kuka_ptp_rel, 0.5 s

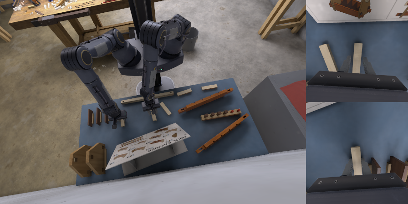R joints 5 55 -13 103 -26 20 12, 443 -272 16, 0 0 -100, 0 -100 0, 25. L joints -44 72 -17 97 -22 18 62, 435 -48 33, 17 1 -98, 8 -100 0, 37. Torso joints 590. Base. Camera 786 -4 947, -43 -3 -90, 15 98 -10

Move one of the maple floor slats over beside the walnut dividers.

R: GRIP(0.0)
L: PTP_REL {A1 0.56, A2 2.17, A3 -0.23, A4 -1.24, A5 0.07, A6 -1.07, A7 0.01}
